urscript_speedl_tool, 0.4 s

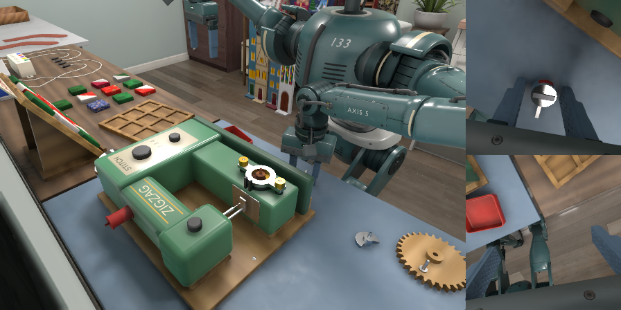R -87 235 855, 0 100 0, -53 0 85, 110. L 165 459 544, 0 100 0, -90 0 44, 42. Base. Camera 471, -1 58 81, 100 1 0

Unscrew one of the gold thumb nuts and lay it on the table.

speedl(in_tool([0.000, 0.000, 0.000, 0.00, 0.00, 0.00]), a=5) # right
rq_move(0) # right
speedl(in_tool([0.001, 0.000, -0.052, 0.00, 0.00, 0.04]), a=5) # left
rq_move(159) # left
set_base([0.000, 0.000, 0.000])
